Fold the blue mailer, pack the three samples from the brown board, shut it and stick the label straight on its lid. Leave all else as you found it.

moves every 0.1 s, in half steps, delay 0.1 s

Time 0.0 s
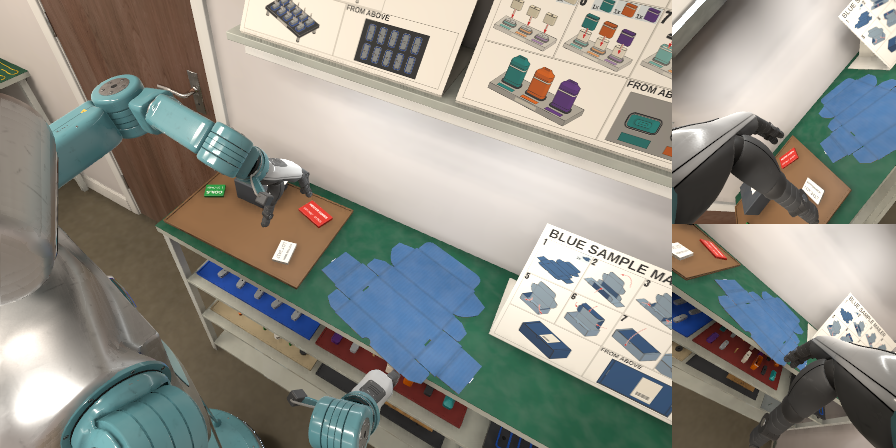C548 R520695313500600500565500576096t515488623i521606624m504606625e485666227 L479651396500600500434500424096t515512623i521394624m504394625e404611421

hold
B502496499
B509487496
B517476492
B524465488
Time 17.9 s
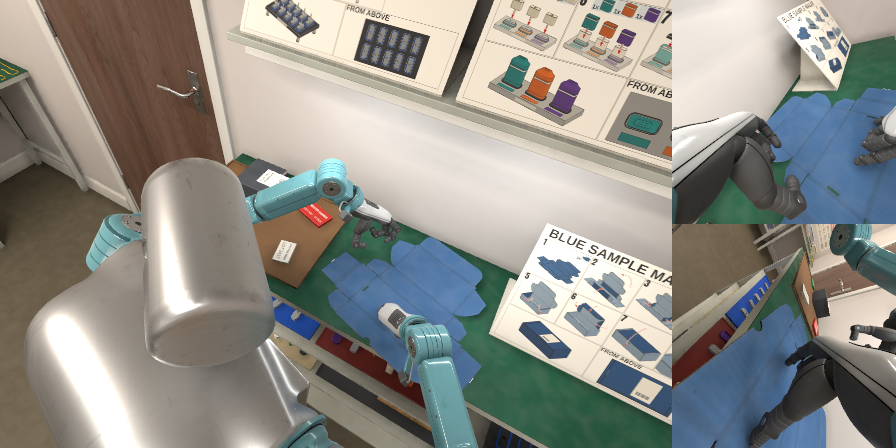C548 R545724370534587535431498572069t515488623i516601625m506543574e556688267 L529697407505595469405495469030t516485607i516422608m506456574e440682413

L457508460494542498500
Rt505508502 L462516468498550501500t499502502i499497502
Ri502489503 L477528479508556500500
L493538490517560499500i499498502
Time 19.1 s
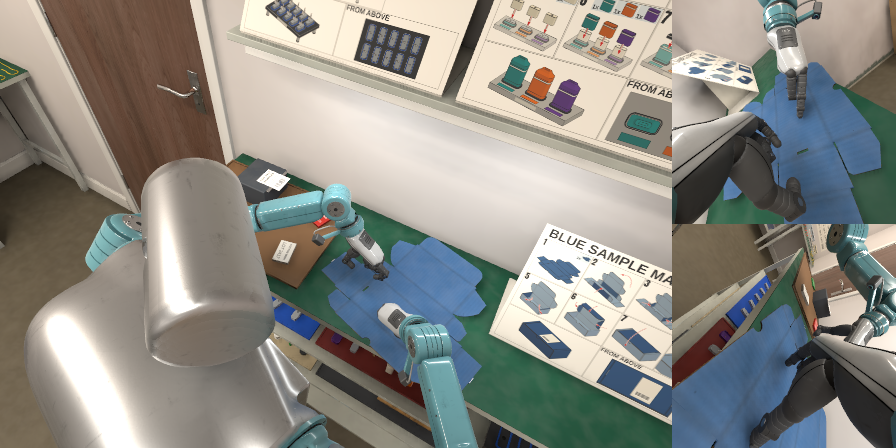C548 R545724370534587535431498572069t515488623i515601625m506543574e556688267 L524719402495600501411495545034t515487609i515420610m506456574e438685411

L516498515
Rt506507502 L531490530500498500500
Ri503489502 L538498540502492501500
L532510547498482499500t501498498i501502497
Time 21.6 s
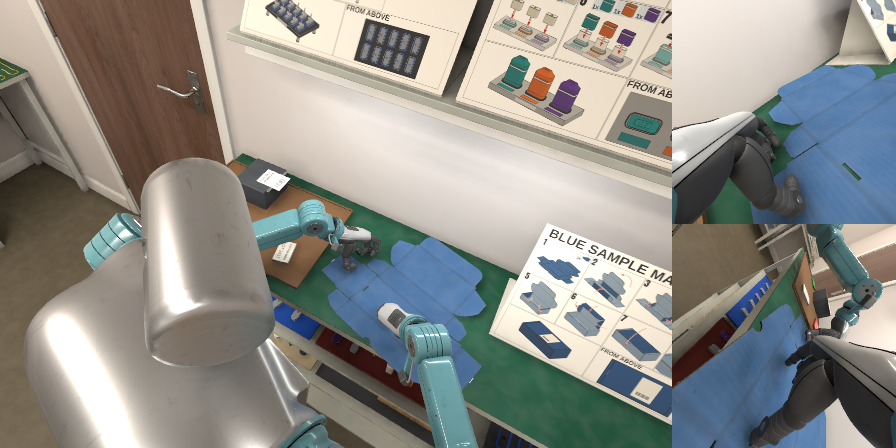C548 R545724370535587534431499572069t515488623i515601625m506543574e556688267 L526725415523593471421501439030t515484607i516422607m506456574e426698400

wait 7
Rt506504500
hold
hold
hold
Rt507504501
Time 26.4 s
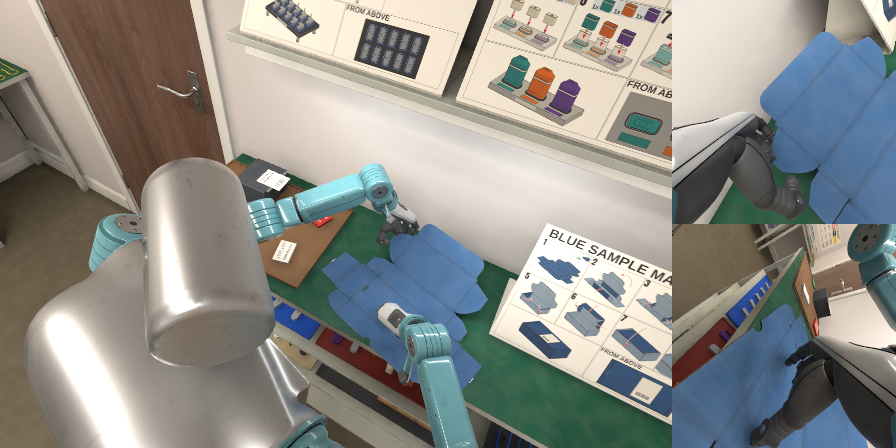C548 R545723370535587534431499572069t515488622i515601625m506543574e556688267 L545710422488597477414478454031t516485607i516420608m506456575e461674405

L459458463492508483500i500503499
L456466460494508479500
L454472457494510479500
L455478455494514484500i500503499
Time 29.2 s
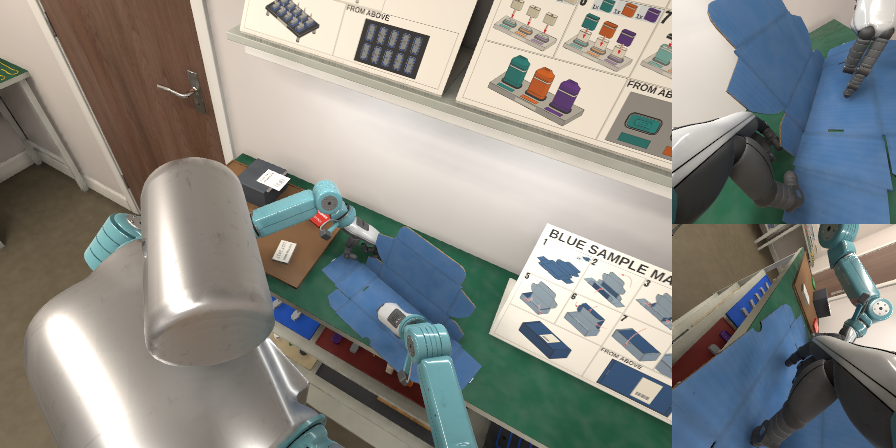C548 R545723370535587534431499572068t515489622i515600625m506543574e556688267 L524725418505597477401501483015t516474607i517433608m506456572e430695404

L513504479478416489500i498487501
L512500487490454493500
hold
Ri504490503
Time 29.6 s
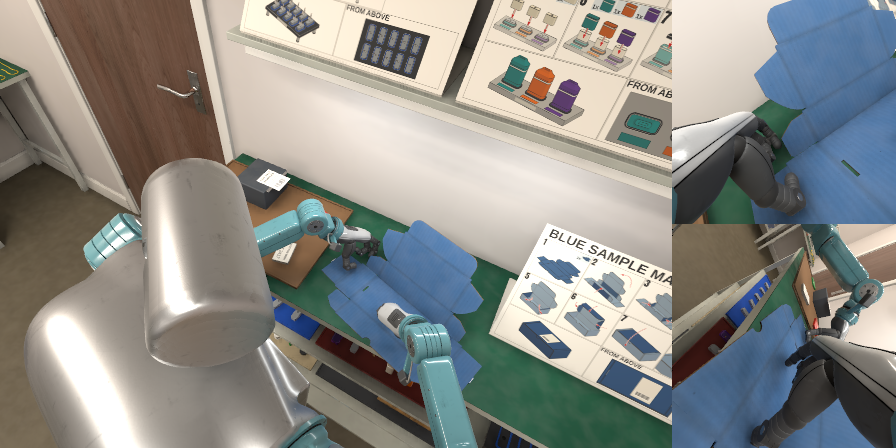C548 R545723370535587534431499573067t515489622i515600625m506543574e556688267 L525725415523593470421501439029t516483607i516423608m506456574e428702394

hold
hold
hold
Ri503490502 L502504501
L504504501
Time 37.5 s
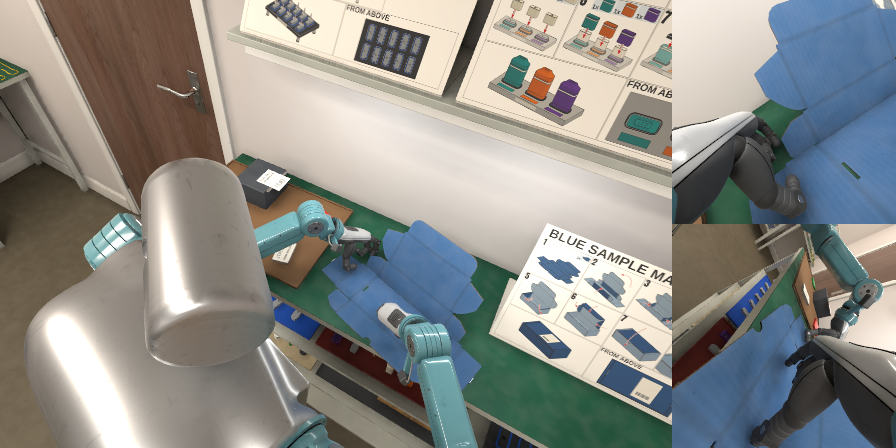C548 R545723370535587534431499572067t515489622i515600625m506543574e556688267 L526726415524593471422501438031t516484607i516421608m506456574e428702394

L510492467500484500500
Ri503490503 L490484470
L478484469
L480484463
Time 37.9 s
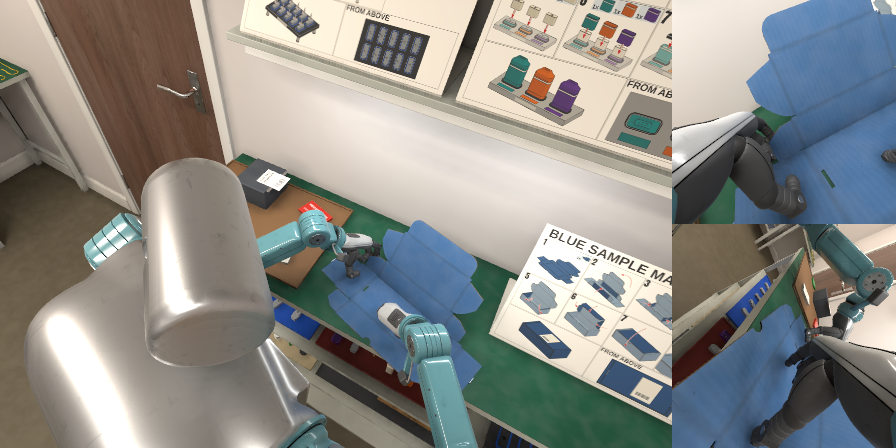C548 R545723370535587534431499572067t515489622i515600625m506543574e556688267 L526723408526593473428501431031t516484607i516421608m506456574e430704389

L489488459i500501499
L500490456i500502499
Ri504491502 L513488456e510500495
Ri504492502 L526486455e520492510
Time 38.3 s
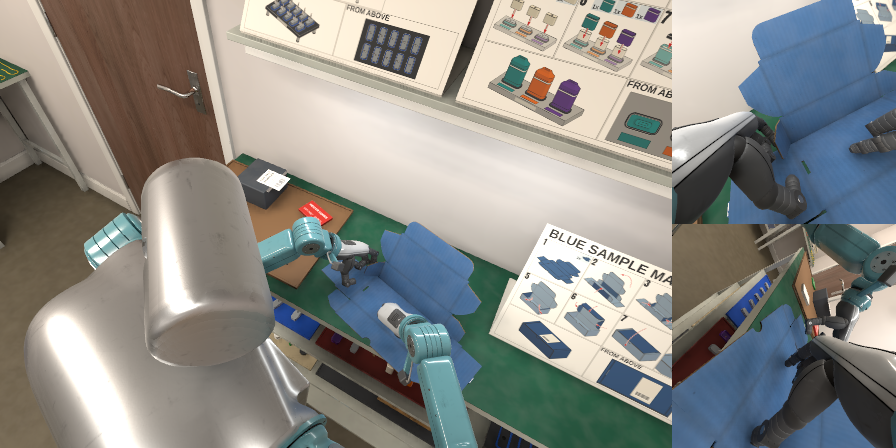C548 R545723370535587534431499572067t515489622i515599626m506543574e556688267 L524720399526593473428501431031t516484607i516421607m506456574e428706385

L535492466i500502500e526486518
R505522497493500502500i503493501 L542502479e527484521
R508522500483500514500 L540510491e525484522
R512522503472500525500 L530514498e519488514
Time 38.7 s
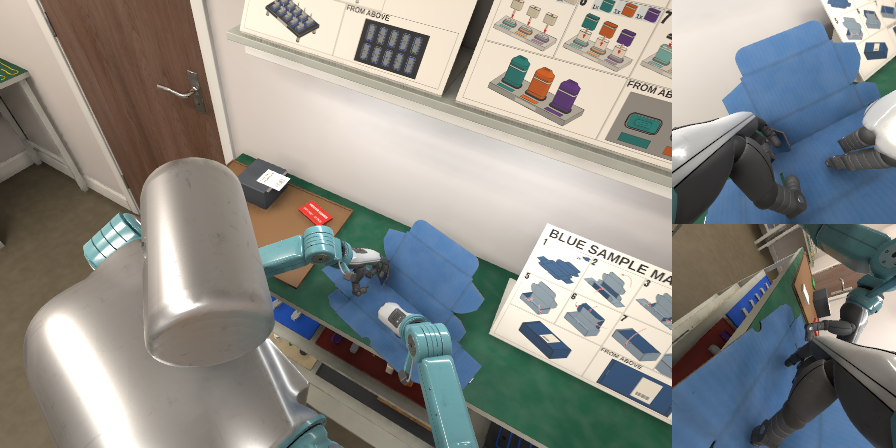C548 R545723370533588533431499572067t515489622i515600625m506543574e556688268 L531719393526593473428501431030t516484607i516423607m506456574e432704388

R513522504466500532500 L498504506
R513522504463500533500i503492502 L467492513
R513522504463500533500i502491502 L454498535i500499500
R511524505465500534500i502489502 L457508548500502500500
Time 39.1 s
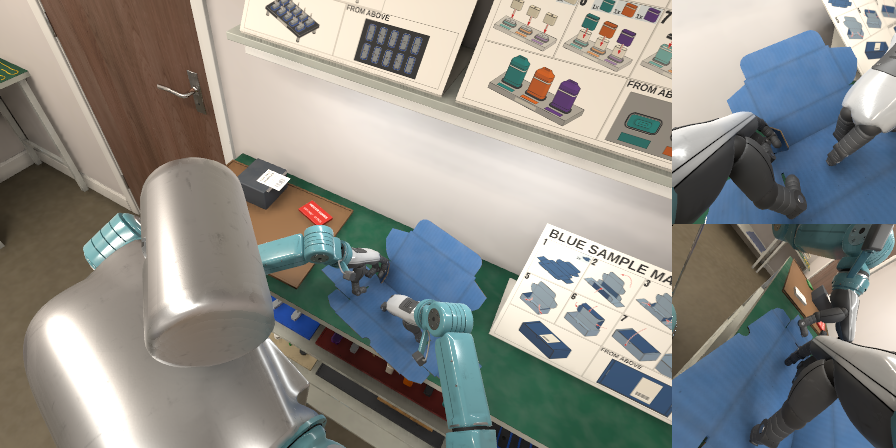C548 R546723371512599513431499573067t516490622i517601625m506543574e558684277 L529719395526593473428501431030t516484607i516423607m506456574e431703391

R511524505465500534500 L461506526506512502500
R510524503466500530500i500489502 L464498489514526502500
R507524498478500519500 L460494457520538504500
L457496441524546505500
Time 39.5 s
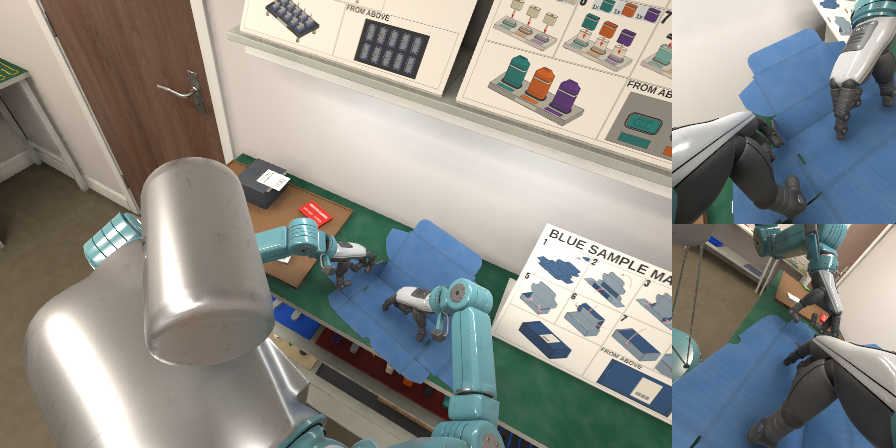C548 R547724372489599491431499573067t519489622i519599625m506543574e558680291 L520720397522595477419505441030t516484607i516422607m506456574e422702395

Rt500503500 L463502427526550505500
Ri498490502 L474510417527552506500
Rt499503500 L496520415526552505500
Rt499503501i498490502 L515528421524550505500
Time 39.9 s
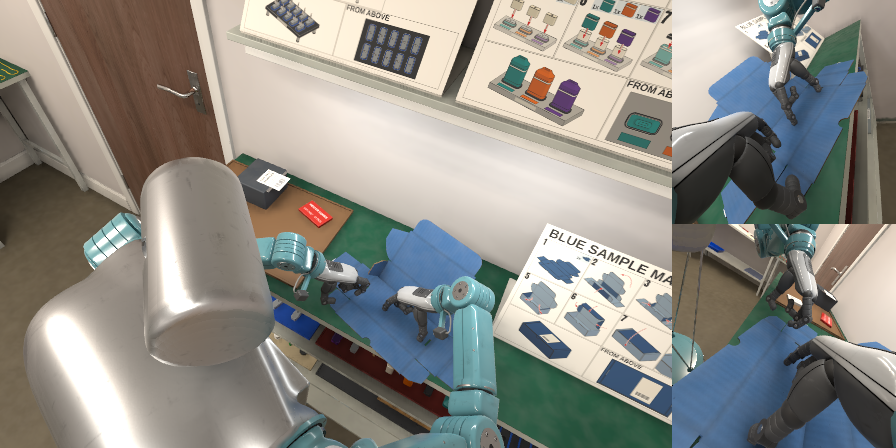C548 R547724372488599490431499572067t519489622i518600625m506543574e558680292 L512721381513599490404510476030t516484607i516422607m506456574e416700398

Ri497490502 L523528442520538504500
L520522466514526502500
L513512485506514502500
Rt499503500i497490501
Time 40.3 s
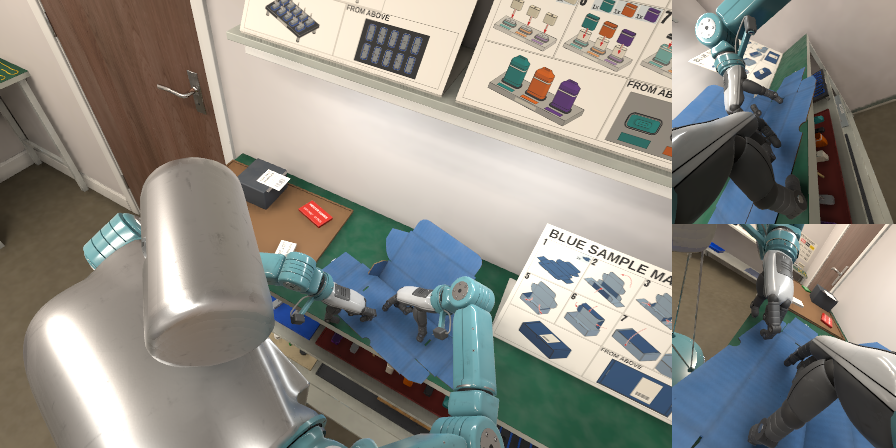C548 R547723371488599490431499572067t518490622i517599626m506543574e558680292 L516726371509600500400509502030t516484607i516422607m506456574e422701397

hold
Ri497490501
hold
Rt499503501i497490502
hold
L503502503
hold
Rt499503500i497491501 L503500503
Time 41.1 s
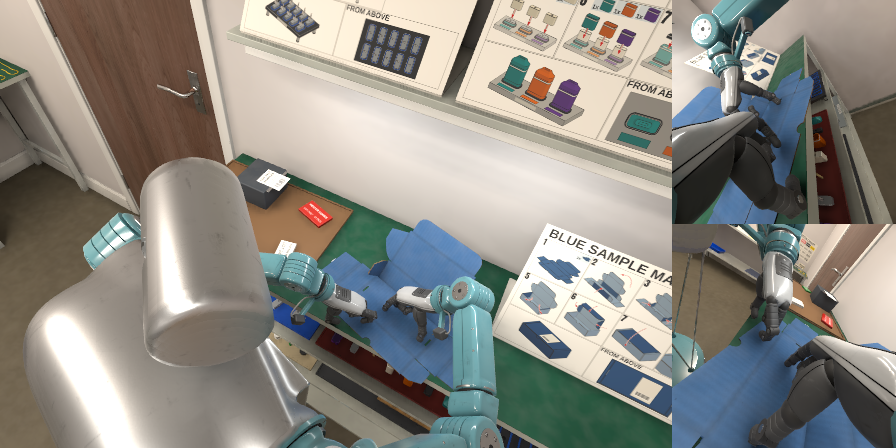C548 R547723371488599490431499572067t517489622i516599626m506543574e558680292 L516726371509600500400509503030t516484607i516422607m506456574e423700397

hold
Rt498503500
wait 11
Rt498503501
hold
hold
hold
hold
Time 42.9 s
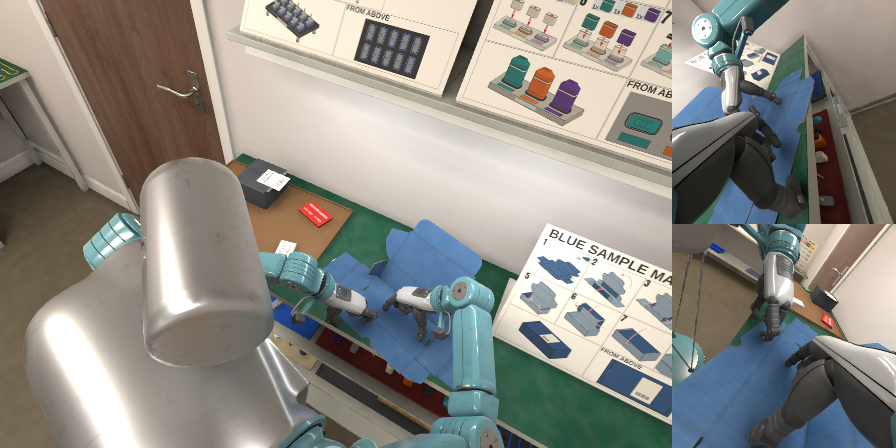C548 R547723371488599490431499572067t517489622i515599625m506543574e558680292 L516726371509600500400509503030t516484607i516422607m506456574e423700397

L505510504
L508516509
Rt498503500 L512512510
Rt497503500 L511506512
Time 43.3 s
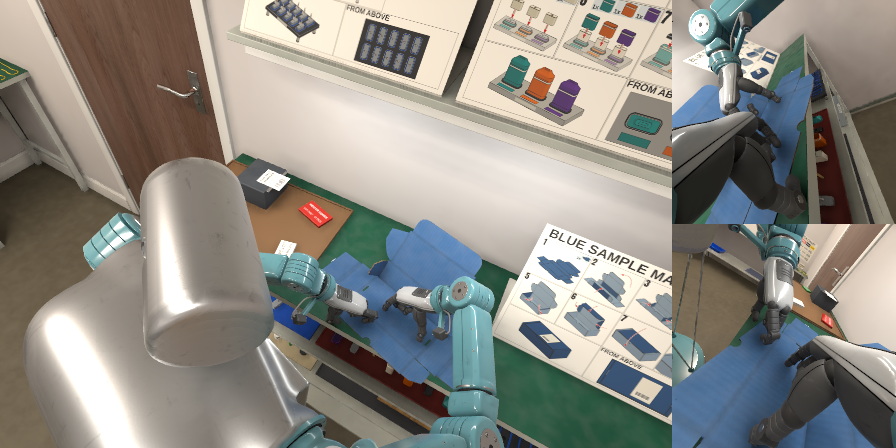C548 R547723371488599490431499572067t517489622i515599625m506543574e558680292 L517727372509600500400509503030t516485607i516422607m506456574e423700397

L513504512
L513504512t499500500
L511496512
Ri499490502 L510488509t497498499
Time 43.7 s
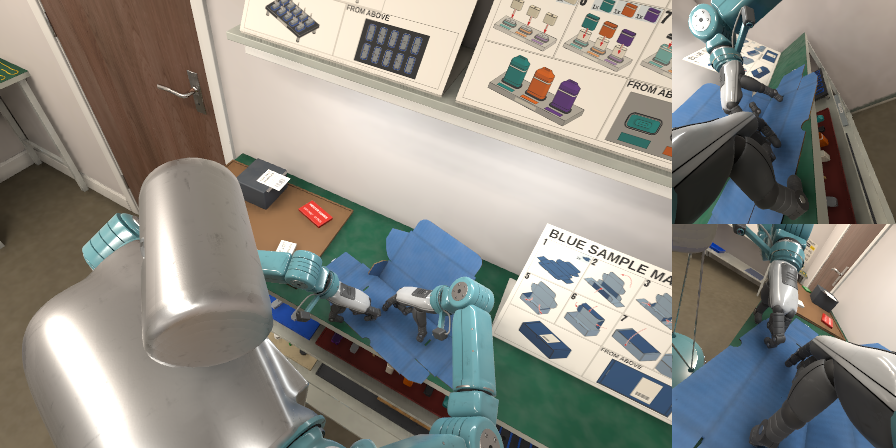C548 R547723371488599490431499572067t516489622i515599625m506543574e558680292 L518727373509600500400509503032t518486608i516422607m506456574e424700397

L510480509
L512472510t496497498
L516468515
L516470517500496500500t499500500
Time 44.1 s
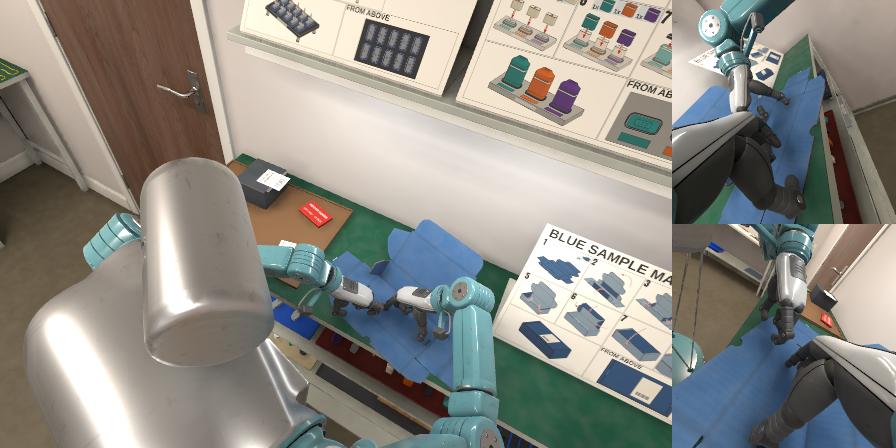C548 R547723371488599490431499573067t517489622i514599625m506543574e558680292 L520722375509600500400509503030t515484607i516422607m506456574e426699399

Ri500491502 L519470528500480494500t501501500
L522472538501462490500e510504493
Rt496504500 L526478545500450492500
L530486548501442498500
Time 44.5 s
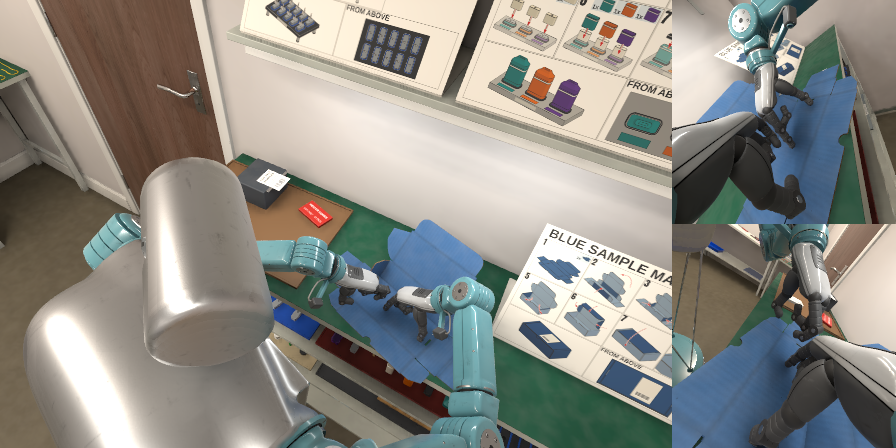C548 R547723371488599490431499573067t517489622i515599626m506543574e558680292 L524716381514599502402514484030t516484607i516422607m506456574e429698399

Ri500492501 L530498548500440500500
L528506548500442500500
L519514541502448501500
Ri501492502 L511518533502454501500
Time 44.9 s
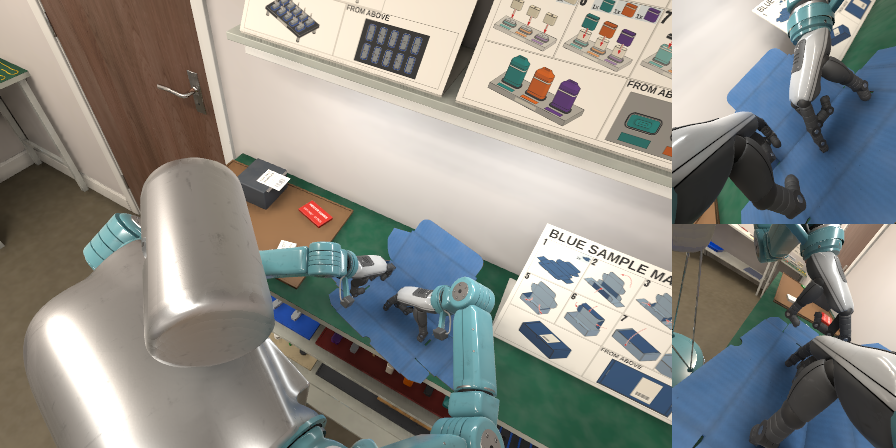C548 R547724371488599490431499573067t517490622i515600625m506543574e558680292 L530715391512599507418514445030t516484607i516422607m506456574e438700392

Ri501491502 L508520521502472501500
L505516510
Ri500490502 L490500493500498500500
Rt495503501i500490502 L467488478498496499500
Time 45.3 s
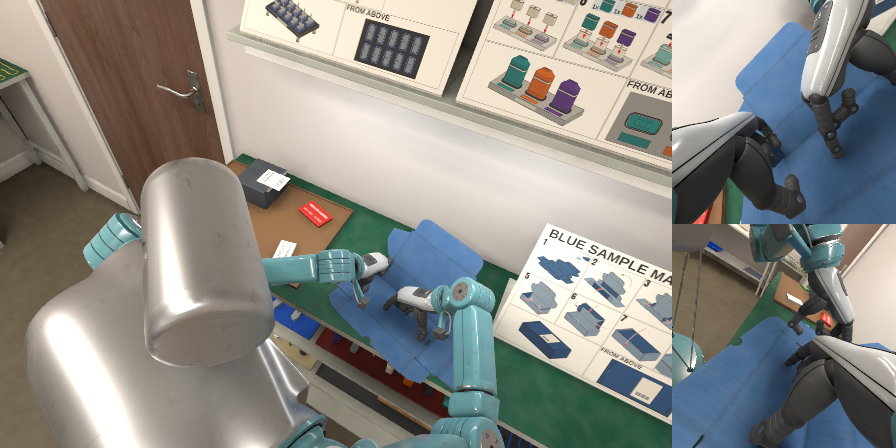C548 R547724371488599490432499573067t517490622i516600625m506543574e558680292 L531718395511599510428514432030t516484607i516422607m506456574e441701388

L443498475489482495500e463520485
L426518482481462488500e441530472
L418536509478448481500
L422544531479444479500
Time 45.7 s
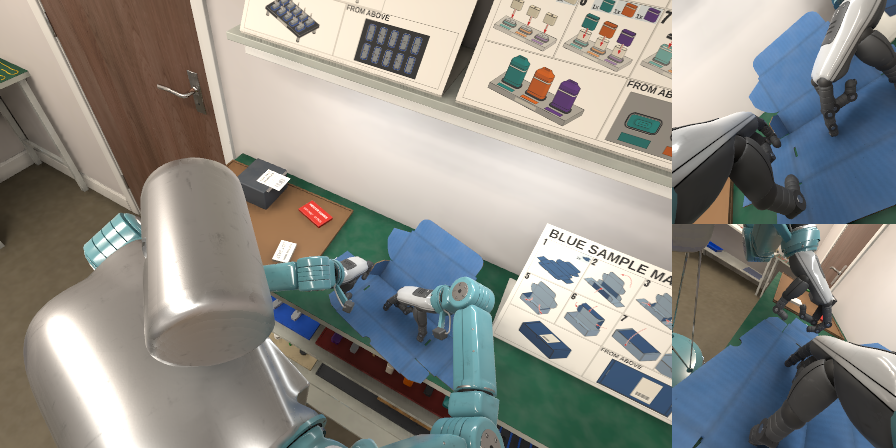C548 R547723371488599490432499573067t517489622i515599625m506543574e558680292 L518719390516599503443512418030t516484607i516422607m506456574e433705385

L450532527487462486500
hold
Rt495504500 L501504502
hold
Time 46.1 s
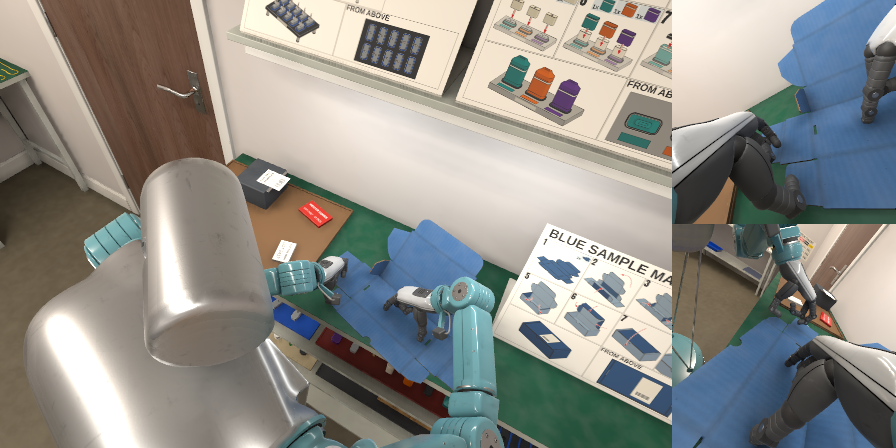C548 R547723371488599490432499573067t517490622i515599625m506543574e558680292 L509724395525597500464509407030t516484607i516422607m506456574e421709379

hold
Rt494503500i501490502
hold
L502500501500498500500
Rt494504500
hold
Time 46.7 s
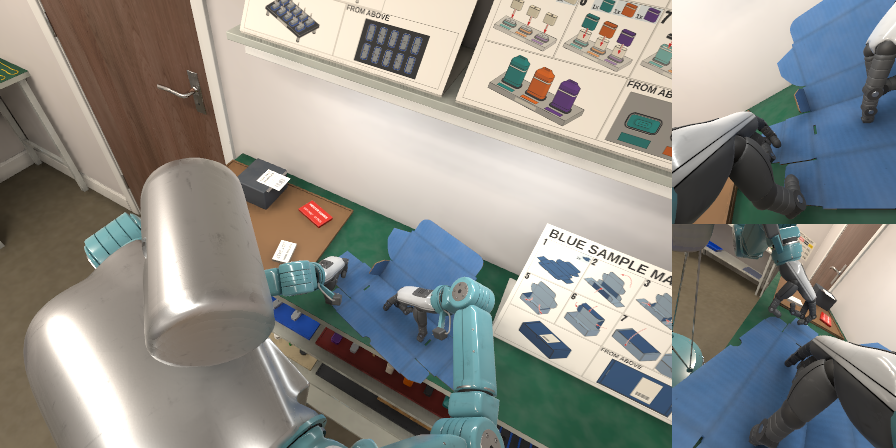C548 R547723371488599490432499573067t517490622i515599625m506543574e558680292 L509724395524597500464509407030t516484607i516422607m506456574e422709379

L501502502
Rt493504500
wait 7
Rt492504500
hold
hold
hold
Ri500490502
hold
Rt492504500
hold
Rt492504500
hold
hold
hold
Rt491504500i501490502
hold
hold
hold
L502498492501516502500
L503492482505534504500
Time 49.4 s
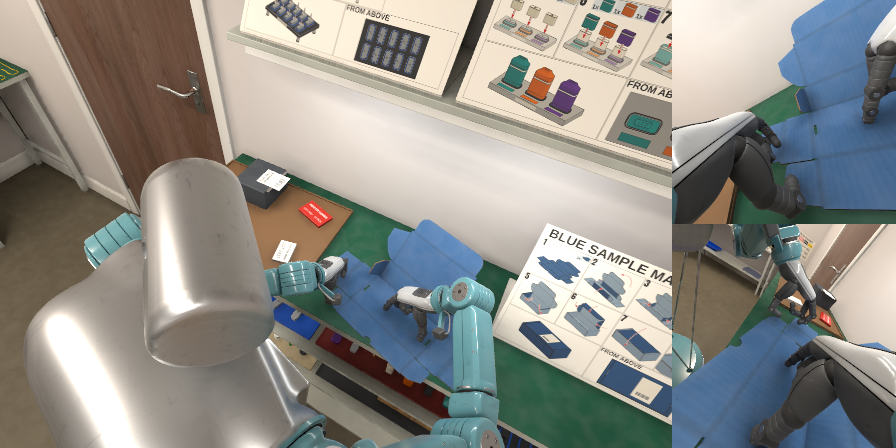C548 R547723371488599490432499573067t516490622i515599625m506543574e558680292 L509724395524597500464509407030t516484607i516422607m506456574e421709379

L506488473509550505500
L507486462510560507500
L509490455510566509500e487478550
L514496454510566507500
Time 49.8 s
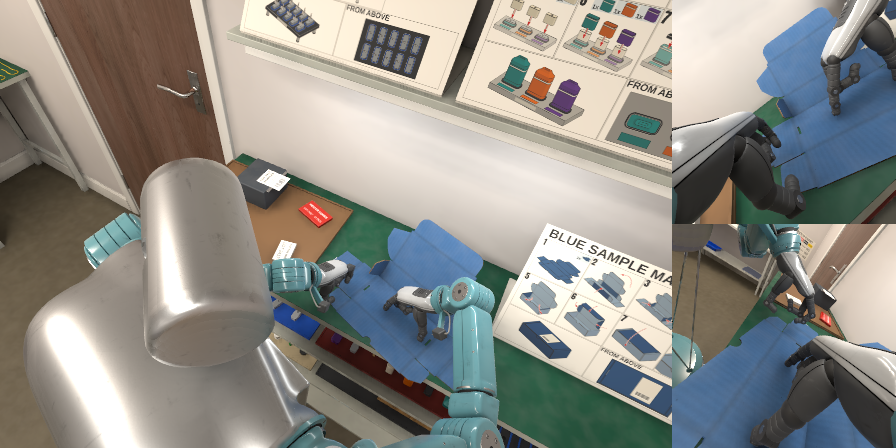C548 R547723371488599490432499573067t515490622i515599625m506543574e558680292 L509721388520598499435512425030t516484607i516422607m506456574e418707385

L520506454508566507500
L522512454508566509500
L525518457510566507500
L525522464508564507500
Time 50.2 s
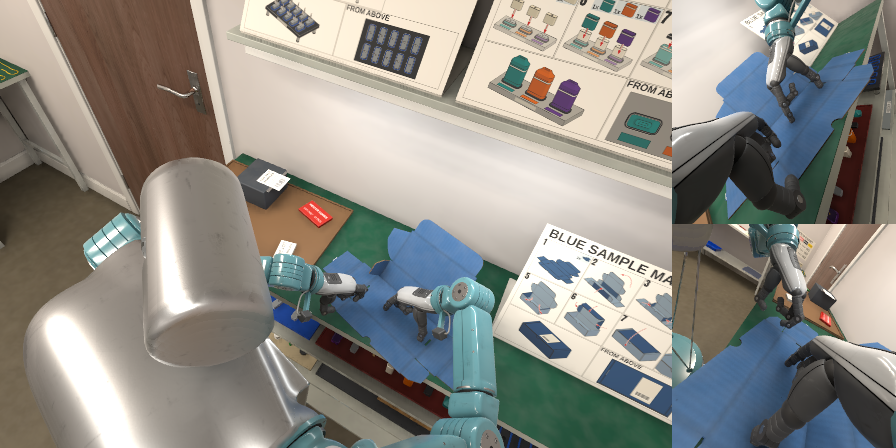C548 R547723371488599490432499574067t515490622i515599625m506543574e558680292 L513722377513599498405512471030t516484607i516422607m506456574e420701396

L522518473507550506500
L515512484503532503500
L509508492501516502500
hold
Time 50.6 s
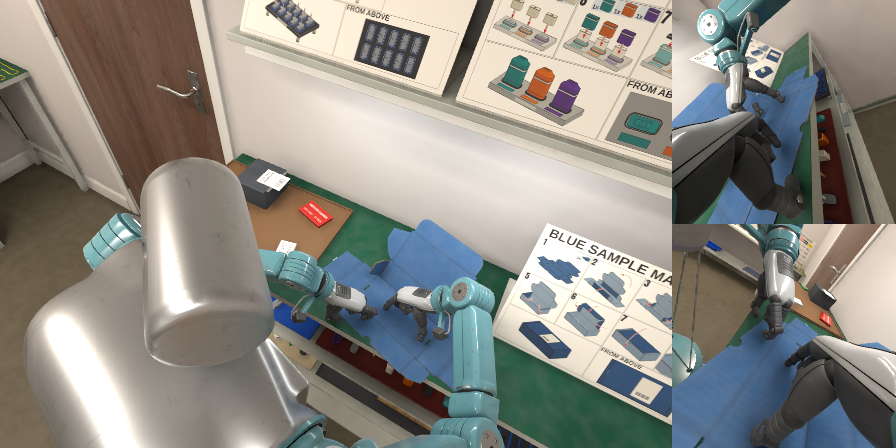C548 R547723371488599490432499574067t515490622i515599625m506543574e558680292 L516725372509600500400509501030t516484607i516422607m506456574e423698400

hold
L502502501498500499500
hold
hold
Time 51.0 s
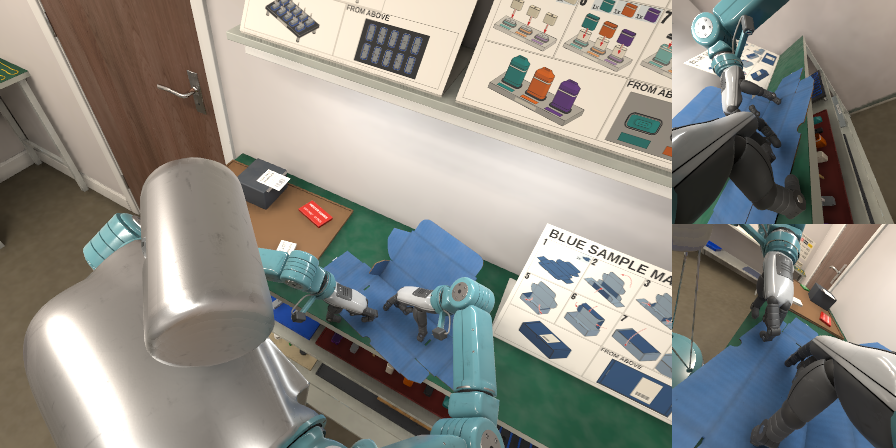C548 R547723371488599490432499573067t515490622i515599625m506543574e558680292 L516726372509600500400509504030t516484607i516422607m506456574e423698400

hold
L505510506
L508516509
L509514511
Rt492504500 L512506510
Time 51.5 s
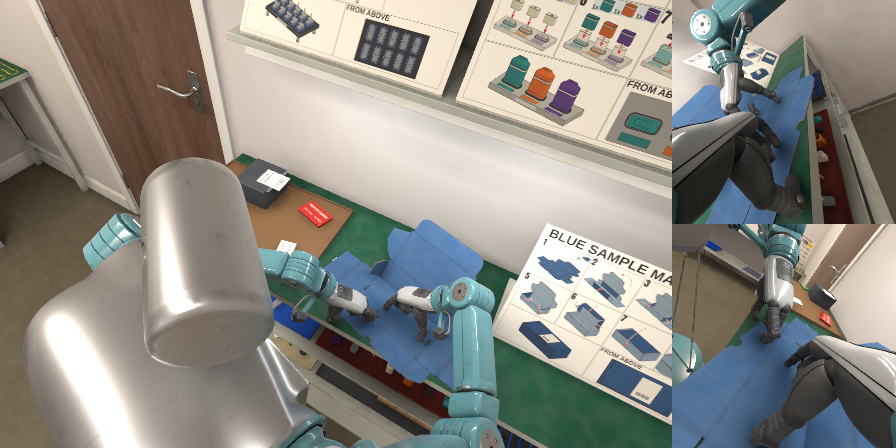C548 R547723371488599490432499573067t515490622i515599625m506543574e558680292 L517727372509600499400509504030t516484607i516422607m506456574e423698400

L513504512
L515504513
L511496512
L510488509
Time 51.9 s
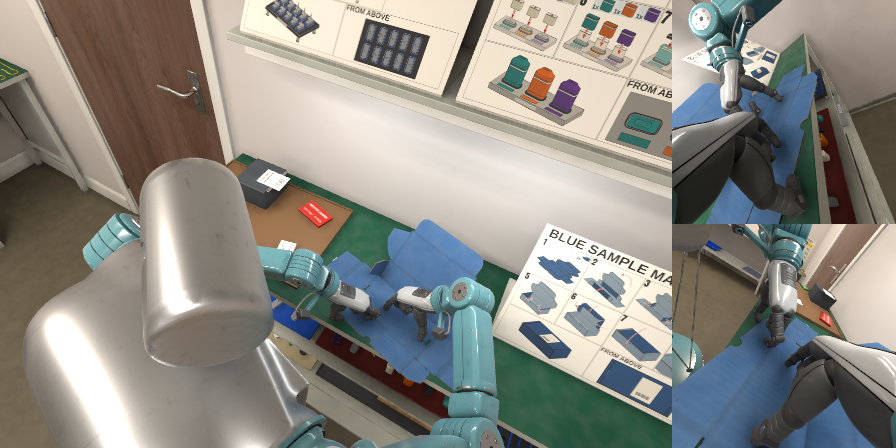C548 R547723371488599490432499574066t515490622i515599625m506543574e558680292 L518727374509600499400509504031t517485607i516422607m506456574e424698401

Rt493504500 L510478509
Ri502490502 L513472512t496498499
L518468518
L522464523501498498500t495497498
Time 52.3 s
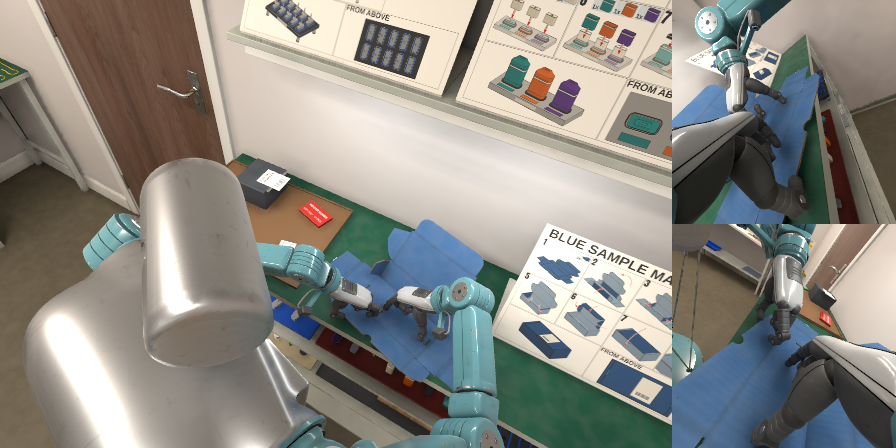C548 R547723371488599490432499574066t515490622i515599625m506543574e558680292 L519724375509600499400509504033t519487608i516422607m506456574e426697402

Ri502491502 L524462532502482494500
L529464544503462490500t495495497
L533474551502448492500t494495497
Rt494503500i503491502 L536486556501442496500t494495497e538508478
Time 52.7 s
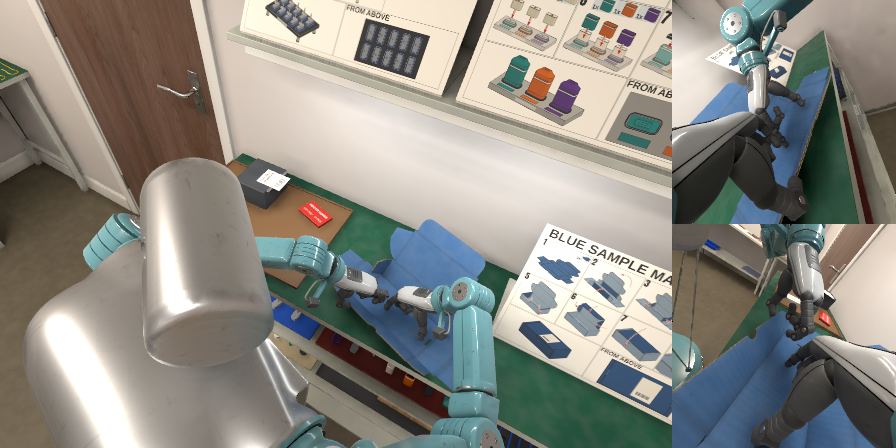C548 R547723372488599490433499574066t514491622i515599625m506543574e558680292 L523717380512599501401512490032t518486608i516422607m506456574e429696402

L536502556501440498500
Rt495503500 L530508553502442499500
L520512545502446501500
L514516537502452501500t498500499
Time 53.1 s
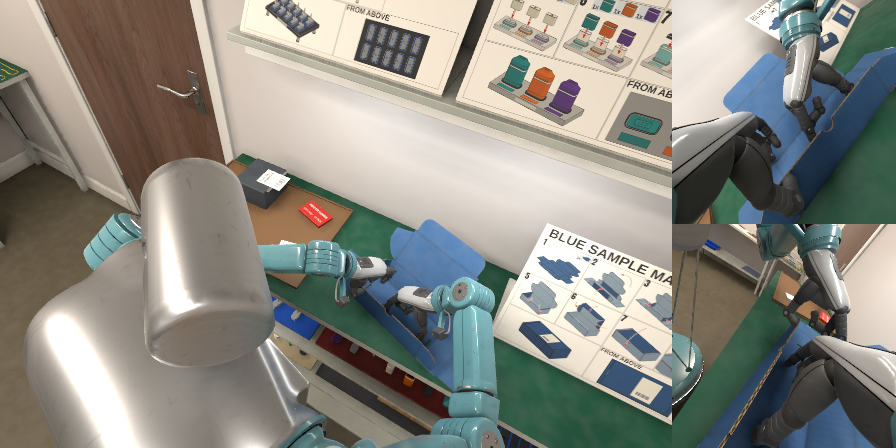C548 R547723372488599490433499574066t515491622i515599625m506543574e558680292 L530715390512599506414514451028t514482606i516422607m506456574e438698396

Rt495503500 L511518526502470501500
R500524494 L506516514t500501500
L490504499t500501500
L467496484498498499500t501502500
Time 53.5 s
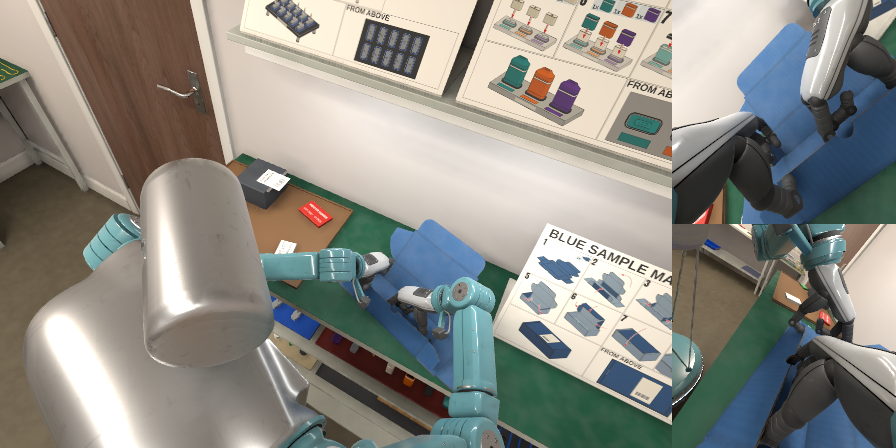C548 R548723372488599490433499574066t515491622i515599625m506543574e558680292 L531717395510599510428514433028t513482606i516422607m506456574e442699391

Rt495503500 L444502477490482493500e456522487
L426518482481464486500t501502500e437532473
Rt495503500 L417538507477448481500t501501500e416536465
L421546529479444479500t502501500e412530466
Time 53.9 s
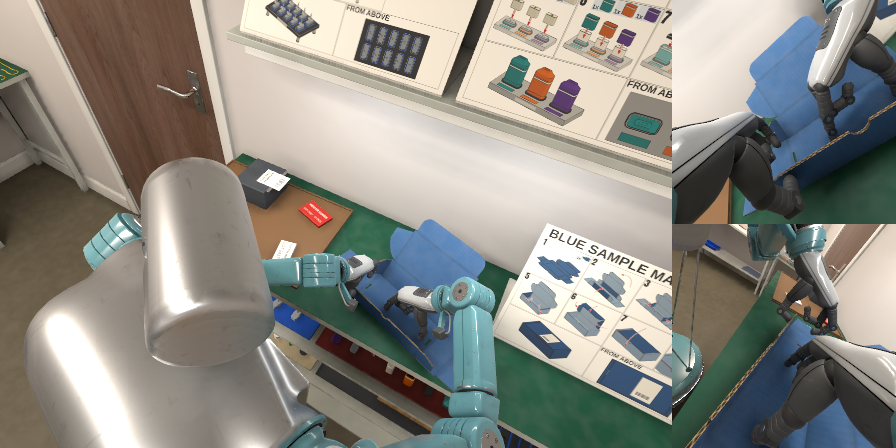C548 R548723372488599490432499574066t515491622i516599626m506543574e558680292 L521718391514599504438512422030t514484607i516422607m506456574e434703388

L450530527487462486500
L483512509
hold
Rt496503501 L502502501
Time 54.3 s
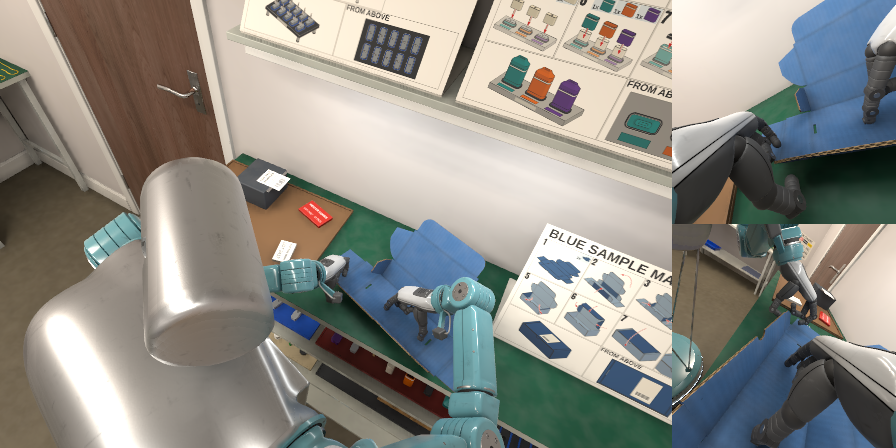C548 R547723372488599490432499574066t515490622i516599626m506543574e558680292 L510724395525597499463509408030t516484607i516422607m506456574e421707384

hold
hold
Rt496503500
hold
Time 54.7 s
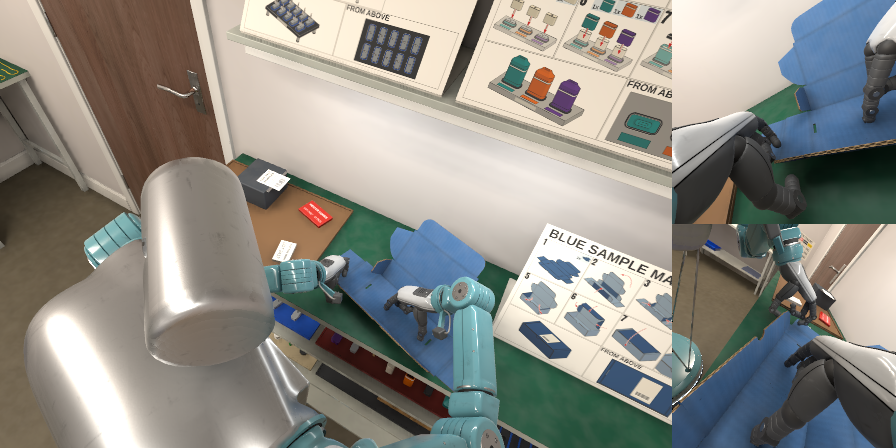C548 R547723372488599490432499574065t515490623i516598626m506543574e558680292 L510724395524597499462509408030t516484607i516422607m506456574e421707384

Rt496503500
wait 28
L497506516499490496500
Ri502492502 L495506530498484493500
L509498534497488495500
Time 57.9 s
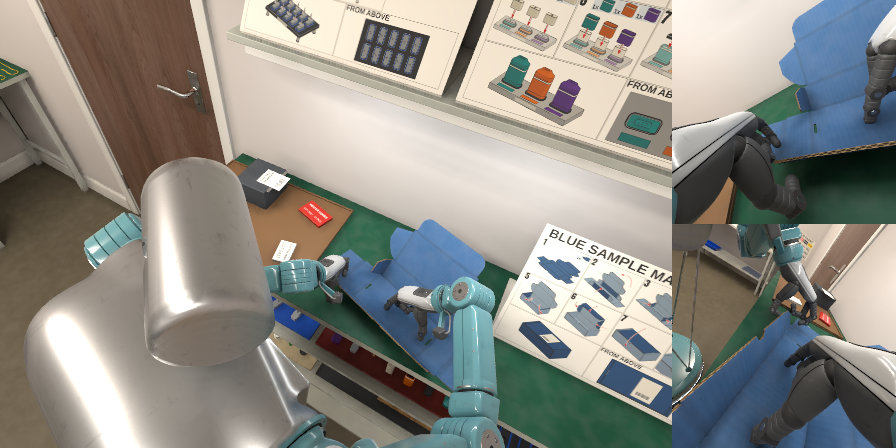C548 R547723372488599490432499574065t515490623i516598626m506543574e558680292 L510724396525597500465509407030t516484607i516422607m506456574e421707383

L525486528
L537480521
Ri502493501 L541482518
L545486511
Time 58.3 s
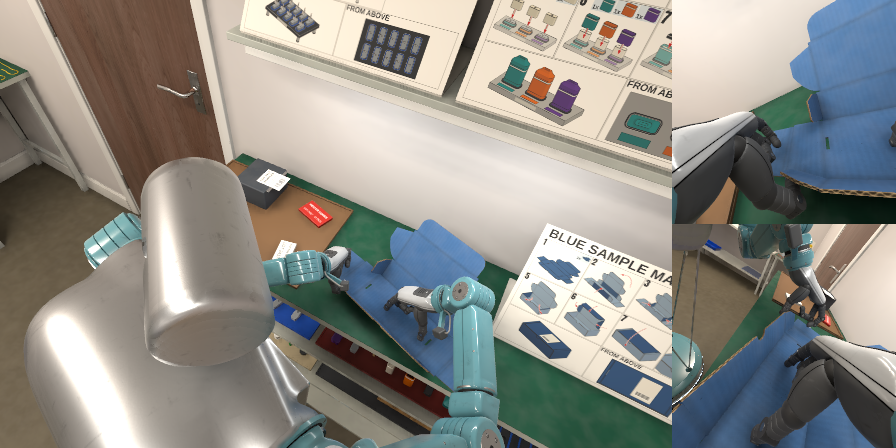C548 R547723372488599490432499574065t515491623i516599626m506543574e558680292 L513722402527596500470509405030t516484607i516422607m506456574e425707385

Ri502494501 L545488503
L542484500
Ri502493502 L537480496
L528488481
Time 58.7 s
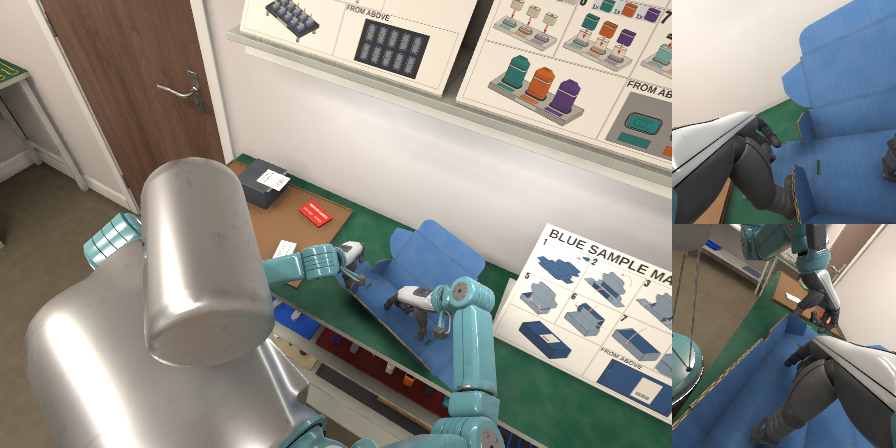C548 R547723372488599490432499574066t515491623i516599625m506543574e558680292 L522719404527596500470509405030t514484607i516422607m506456574e434705385

Ri502492502 L520502466e520500487
L509512461t502501500e508504486
L503512470
L497502503
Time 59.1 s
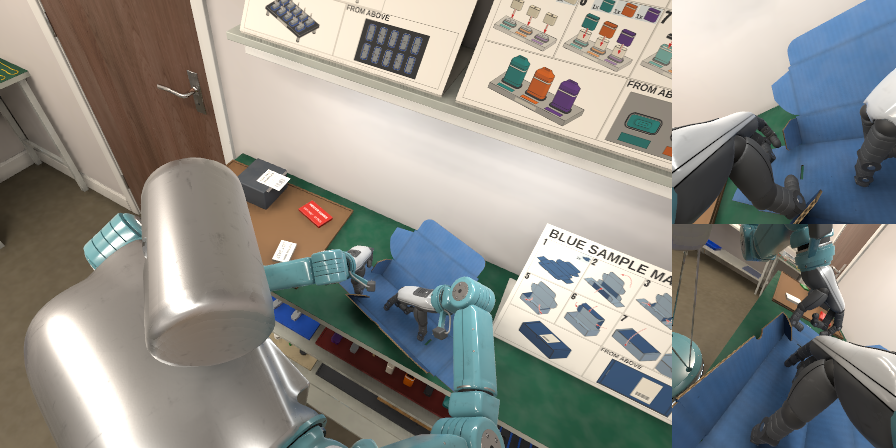C548 R548723372488599490432499574065t515491623i516599626m506543574e558680292 L526719397528596500470509405030t516484607i516422607m506456574e439705382

L492492535
Rt497502500i502493501 L477498541
L465512527500502500500
L469512514503516503500
